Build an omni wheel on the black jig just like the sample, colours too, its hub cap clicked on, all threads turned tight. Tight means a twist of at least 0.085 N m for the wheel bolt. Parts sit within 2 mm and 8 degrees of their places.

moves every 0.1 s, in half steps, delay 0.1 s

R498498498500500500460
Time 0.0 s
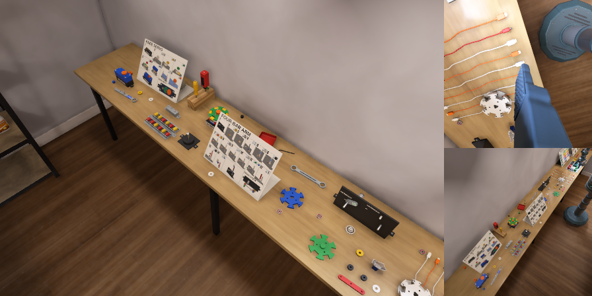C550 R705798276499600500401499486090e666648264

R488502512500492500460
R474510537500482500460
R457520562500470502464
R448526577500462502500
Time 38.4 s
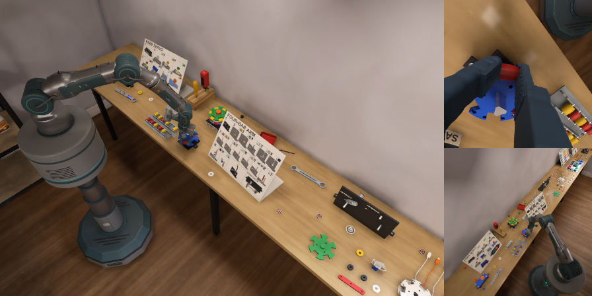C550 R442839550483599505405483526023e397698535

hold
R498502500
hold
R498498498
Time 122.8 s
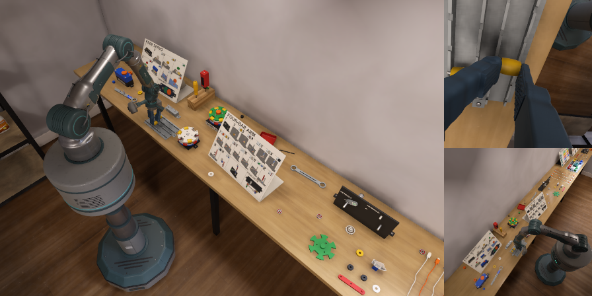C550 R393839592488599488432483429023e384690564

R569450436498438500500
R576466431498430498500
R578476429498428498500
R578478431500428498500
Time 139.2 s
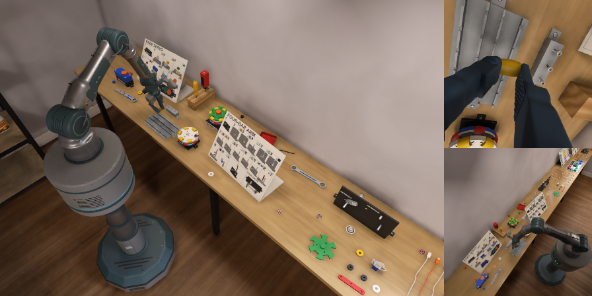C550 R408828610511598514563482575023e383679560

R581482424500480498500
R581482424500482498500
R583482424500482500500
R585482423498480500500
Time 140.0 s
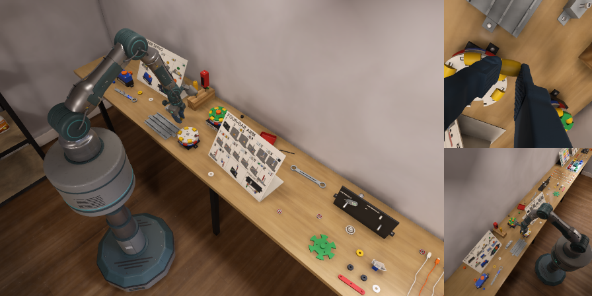C550 R443821581507598516541482590023e408672539

R581490424500482500500
R577502427498482500500
R556528446498486498500
R531548469
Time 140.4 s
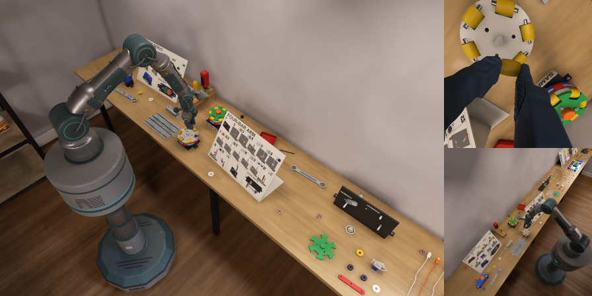C550 R459819566505598517529482594023e419672528

R508550487500498498500
R499536494
R497518496
hold
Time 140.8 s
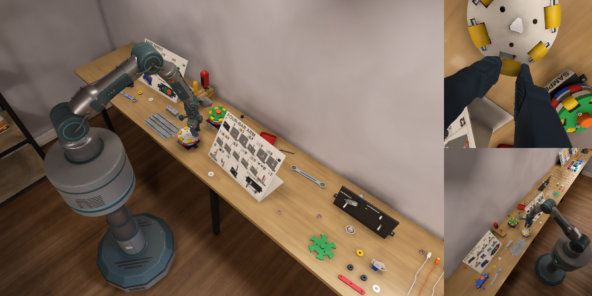C550 R464829562504599517525483595023e424680527

hold
R498496498
hold
R497500496
R497506496500502500500
R497510496
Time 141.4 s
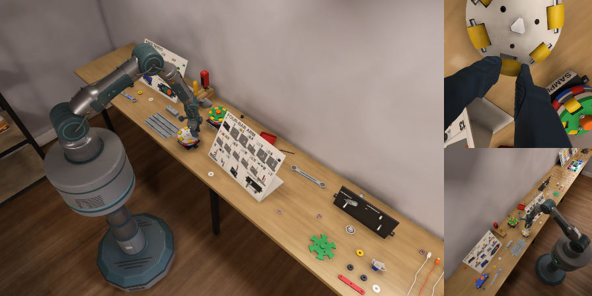C550 R464830562505598517525483595023e424681527

R498512498
R500514498
R500512500
R500506500
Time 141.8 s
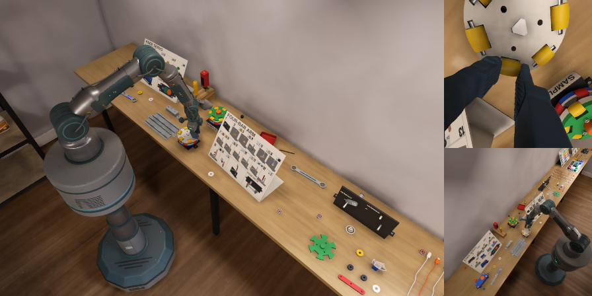C550 R464833562505599516526483595023e425684528

R498500498
hold
hold
R497498496502500500510
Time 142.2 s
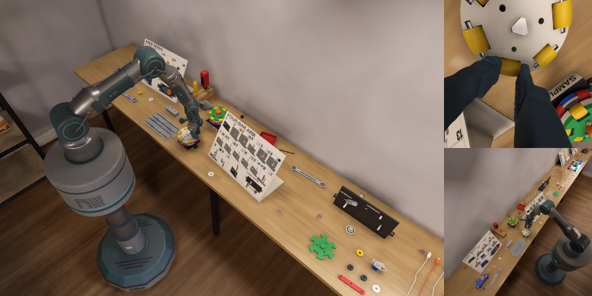C550 R464834562505599517526483595023e425685528

R498498498500500500504
R498498498500500500500
R498498498
hold
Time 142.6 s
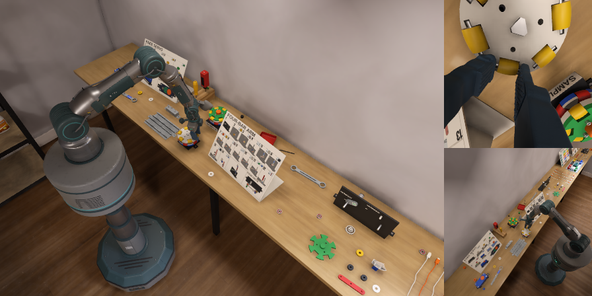C550 R464834562505598517526483595027e425685528

hold
R497480496
R497452496
R504424487
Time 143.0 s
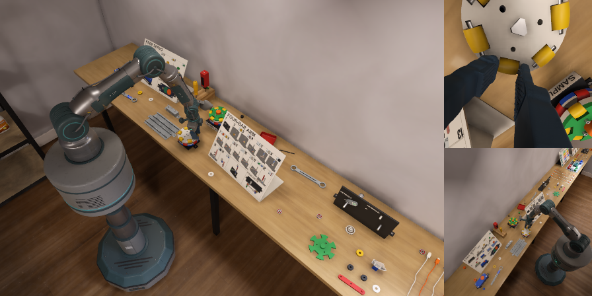C550 R464832562505598517526483595028e425684528

R511410470500504500500
R523418444500506500500
R533444418500508502500
R541474402498510502500
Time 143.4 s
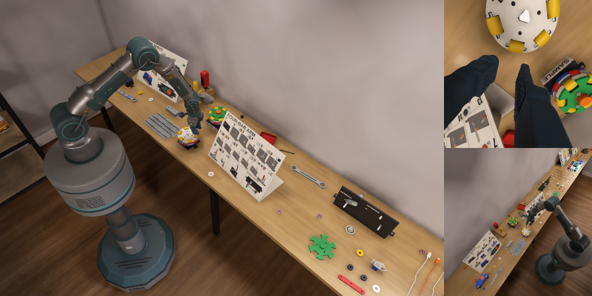C550 R467816555506598517529482594028e422671521

R546496397498512502500
R544508398498512500500
R542518398498510500500
R542520398498510498500
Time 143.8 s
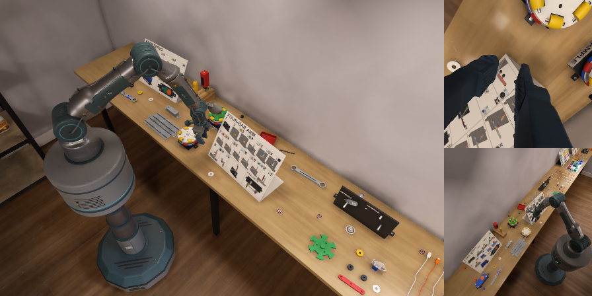C550 R477816535506599516536483592028e428669508

R542522398498510498500
R542522396498512500500
R542522398498512500500
R542522398498512500500
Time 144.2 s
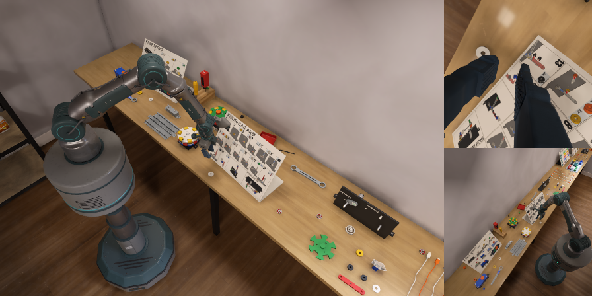C550 R486821514506599515543484589028e434674496

R543522400498510498500
R542522398498510498500
R542520398498510500500
R542520398498512500500
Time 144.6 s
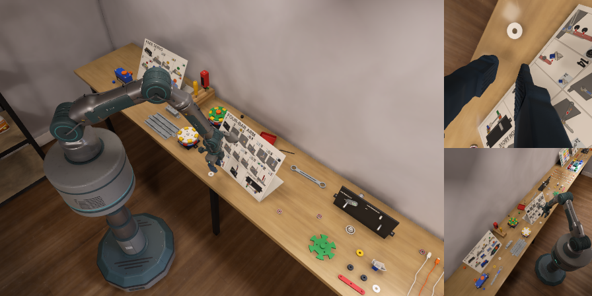C550 R495826494507599513550485585028e439680483

R543522400500512498500
R541522402500510498500
R540520406498510500500
R535516417498510500500
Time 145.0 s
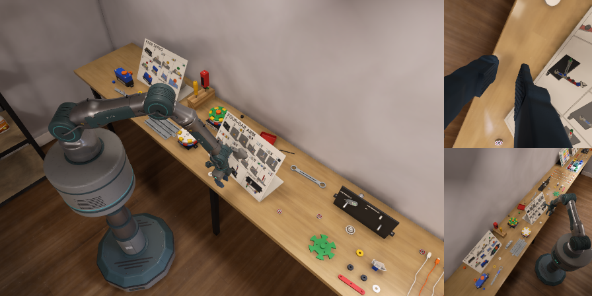C550 R504830474508599513556485581028e442688470

R528514433498508498500
R517508455
R507502481498502498500
R501498496
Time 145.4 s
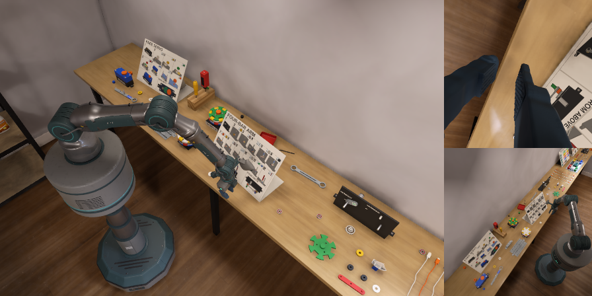C550 R509834461508599512560486579028e444695462

hold
hold
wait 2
R497496505
hold
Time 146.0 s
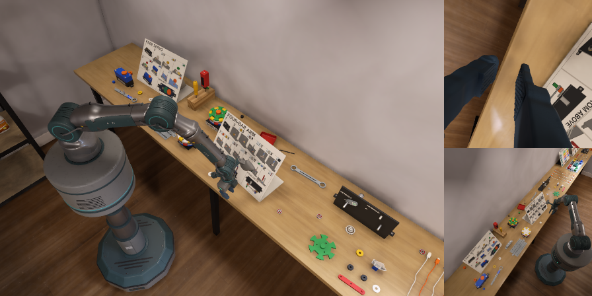C550 R510834461509599511560486579028e444696462

hold
hold
hold
B497497500
B493491500
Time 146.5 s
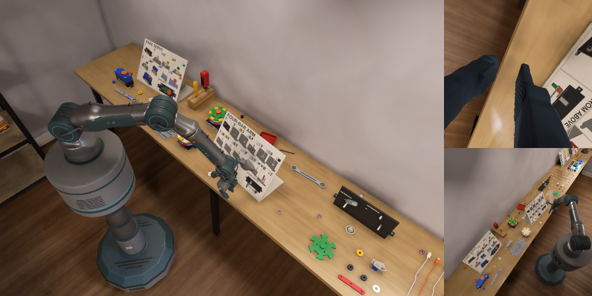C550 R510833462509599511560486579028e444696462

B487484500
B481477500
B475470500
B470464500
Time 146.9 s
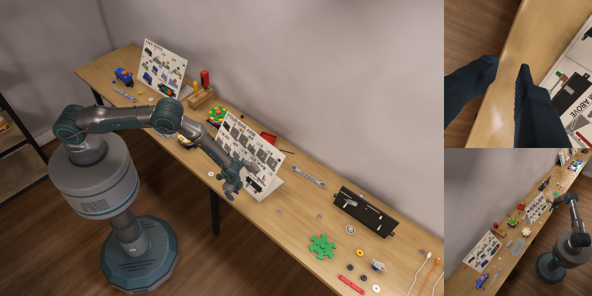C550 R518833457509599511560486579028e450696458

B466459501
B462454501
B459450500
B456447500
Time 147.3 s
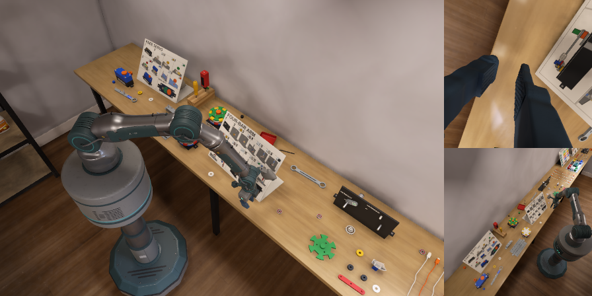C550 R537833446509599511560486579028e468696448

B454444500
B452442501
B452441500
B452442500
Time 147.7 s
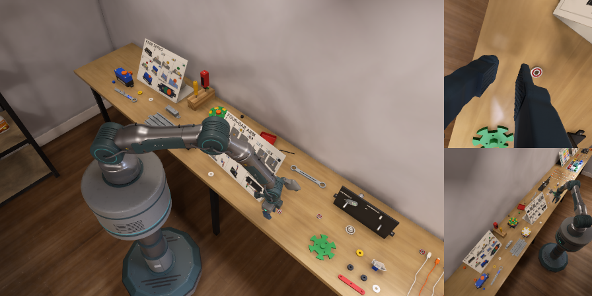C550 R562833431509599511560486579028e493696433

B453443500
B454444501
B456447501
B459451500
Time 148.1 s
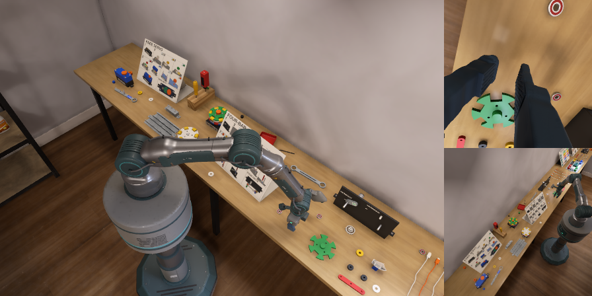C550 R588833416509599511560486579028e519695418

B462455500
B466459500
B471465501
B477471500
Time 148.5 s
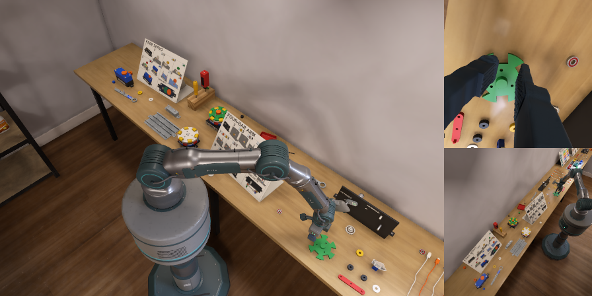C550 R608833404508599511560486579028e540695405

B482478500
B487484500
B493491500
hold
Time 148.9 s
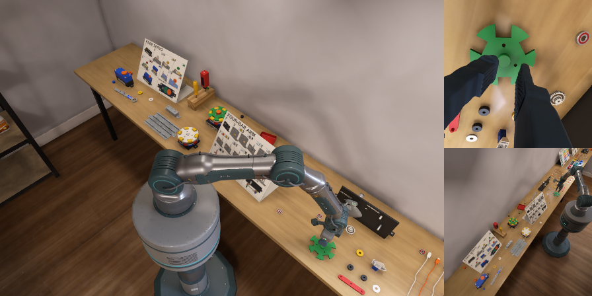C550 R617833398508599511560486579028e551695399

hold
hold
hold
hold
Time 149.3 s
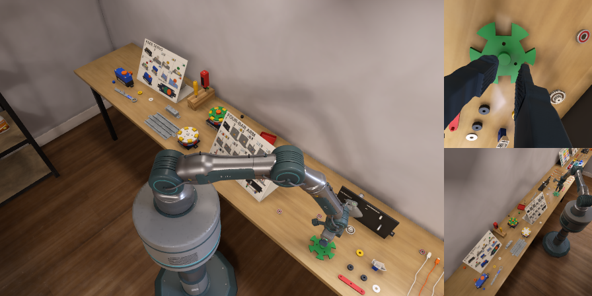C550 R617833398509599511560486579028e552695398

R499516496
R499534492
R497540492
R497528496500502500500
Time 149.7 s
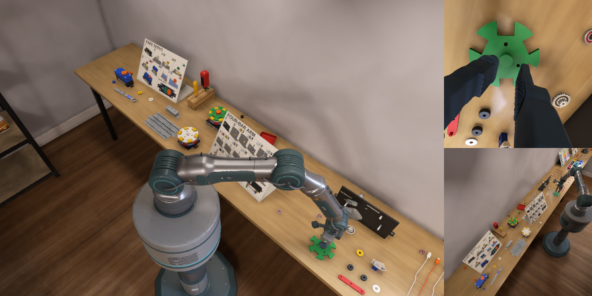C550 R618838397508599511560486579028e552699398

R498514500
hold
hold
hold
R498512502
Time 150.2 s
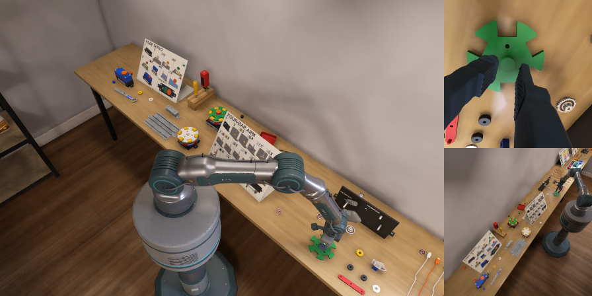C550 R618841397508599511560486578028e553703397

R498526502
R496530503
R498522500
R498516500
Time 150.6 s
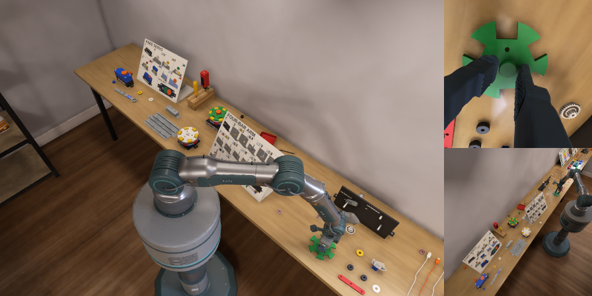C550 R618846397508599511560486579028e554707397

R496514501
R498506500
hold
hold
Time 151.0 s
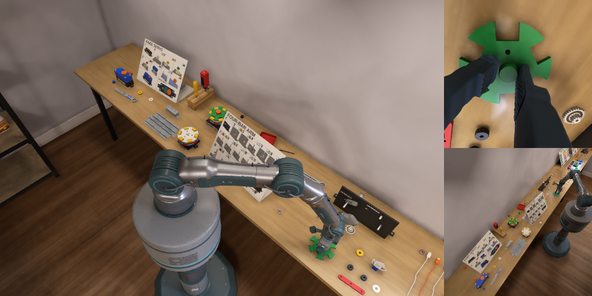C550 R618849397508599511560486579028e554710397

R496498503500500500472
hold
hold
R498496500
hold
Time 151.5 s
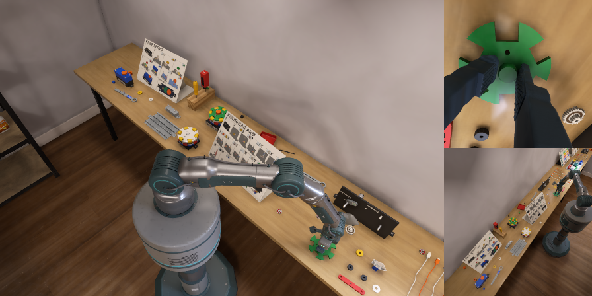C550 R618849397508599511560486579028e554710397

hold
hold
hold
R498472500
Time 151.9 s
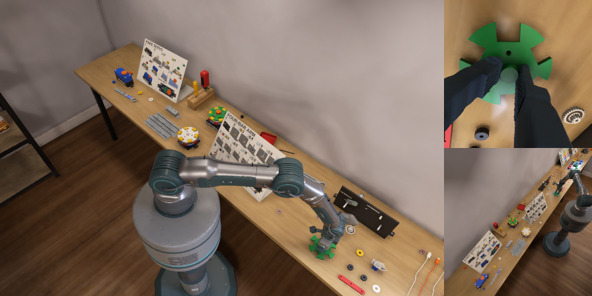C550 R618849397508599511560486579023e554710397

R494446503500496498500
R473424519500478498500
R442422540500456500500
R427422552500442502500
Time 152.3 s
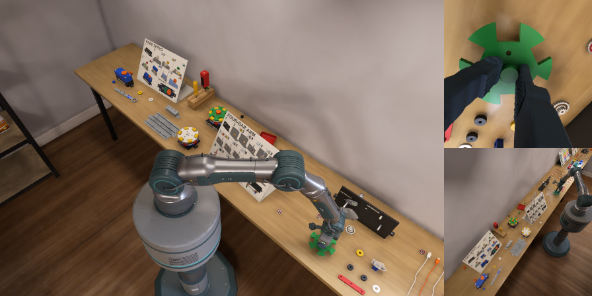C550 R615839399509599512552485584023e553700398

R422426555500438502500
R421430553500438502500
R421430553500438502500
R420430554501436504500
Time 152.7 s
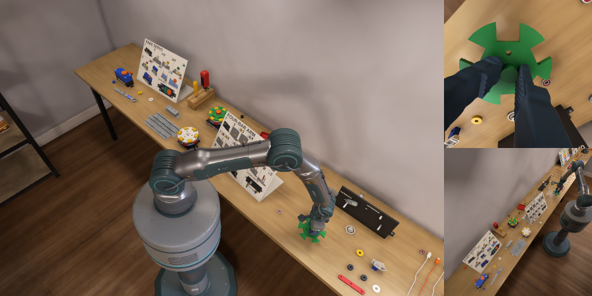C550 R599824410504599514513486598023e548681403

R420430554501436504500
R423432551503440504500
R429436548503444504500
R440444540500452502500
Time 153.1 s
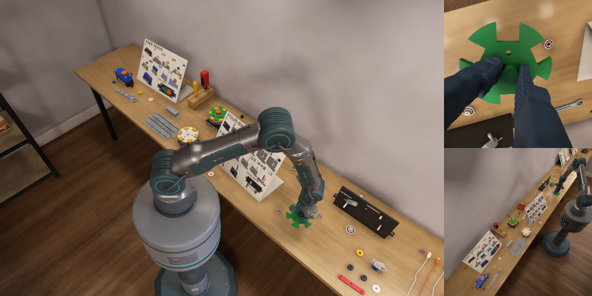C550 R584810420497599514471485594023e540665410

R452456532500462502500
R471476519500478502500
hold
R498498498
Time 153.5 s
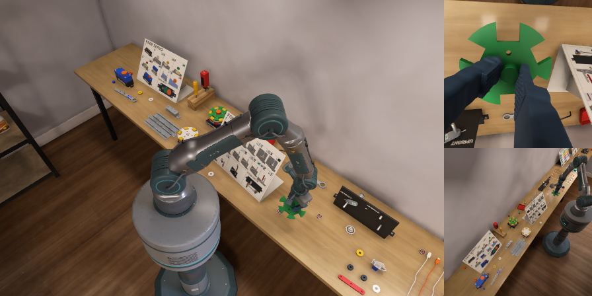C550 R576803426493599513450485585023e534656414

hold
hold
hold
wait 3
B501501500
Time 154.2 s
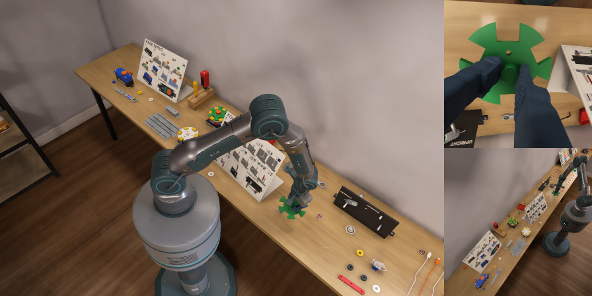C550 R576803426492599513450485585023e534656414

R498498498 B504503500
B508508500
B513512500
B518517499
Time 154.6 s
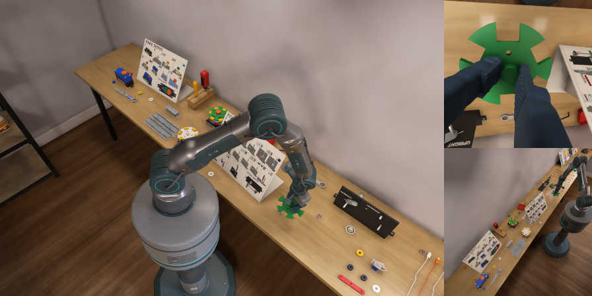C550 R574804427492599513450484585023e533656416

B523521499
B527525499
B531529500
B535533500
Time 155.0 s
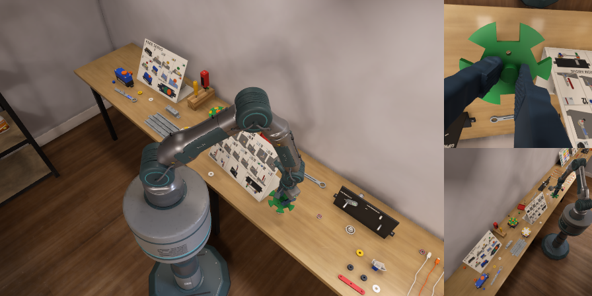C550 R564803435492599513451485586023e523656423

B539536500
B543539499
B546542499
B549545499
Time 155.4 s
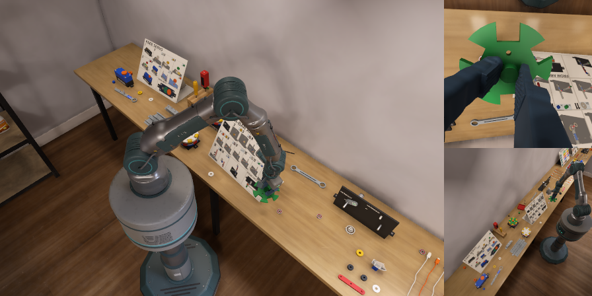C550 R546803448492599513451485586023e507656436

B551548499
B553550499
B555551499
B556552499
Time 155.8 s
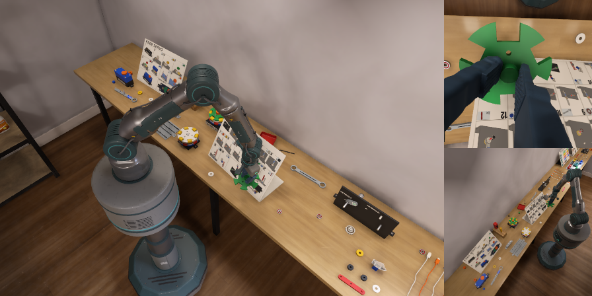C550 R524803466493599513451485586023e485656453

B557553499
B558553499
B559553499
B558554499
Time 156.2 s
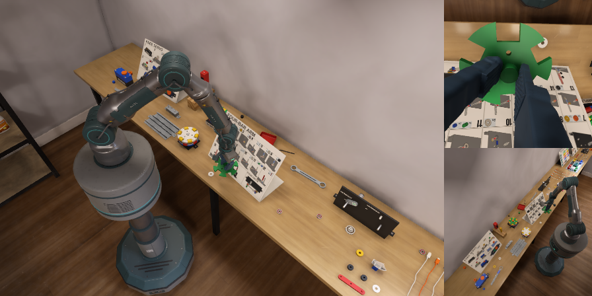C550 R499803485493599513451485586023e460656472

B557553499
B556552499
B555551499
B553550499
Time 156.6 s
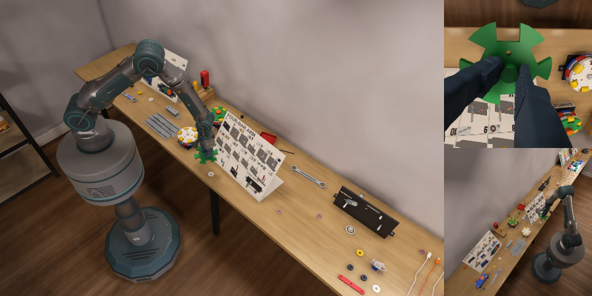C550 R475803505493599513451485586023e436656492

B551547499
B549544499
B546542499
B542539499
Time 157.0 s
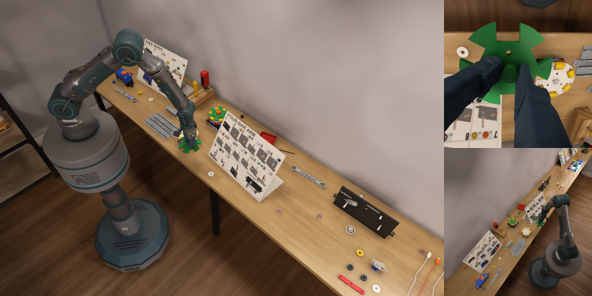C550 R453803522493599513452485586023e414657510

B539536499
B535533500
B531529500
B527525500
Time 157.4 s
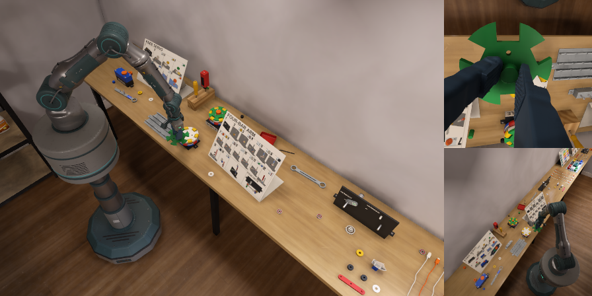C550 R437803535493599513452485586023e397657523

B523521499
B518517499
B513512500
B509508500
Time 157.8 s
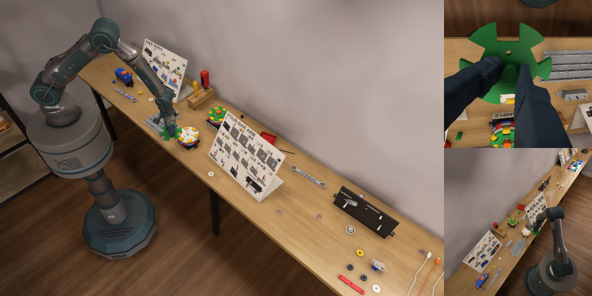C550 R427803543493599513452485586023e386657532

hold
hold
hold
hold
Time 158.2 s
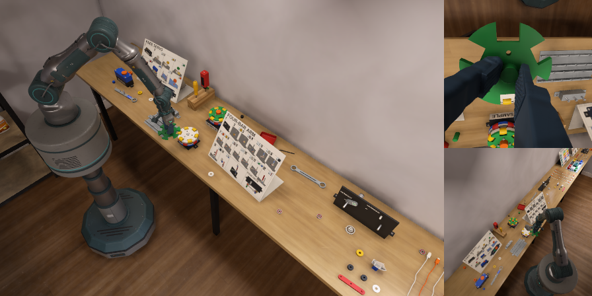C550 R426803544493599513452485586023e384657534

hold
hold
hold
hold
R517514518
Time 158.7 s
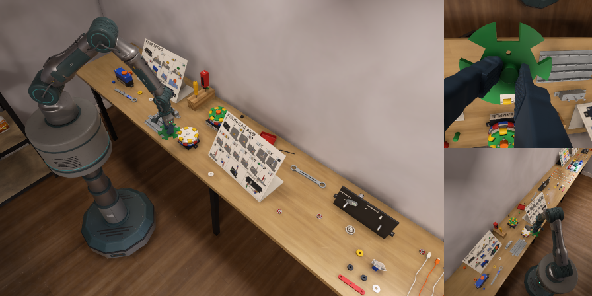C550 R426803544493599513452485586023e384656534

R536530537
R553548554
R561552561
R563556565502498498500
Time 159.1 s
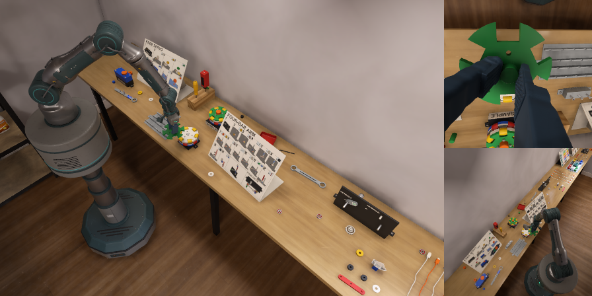C550 R433809550492599513452485586023e389664538

R561554561
R551554551
R539552538
R521544519
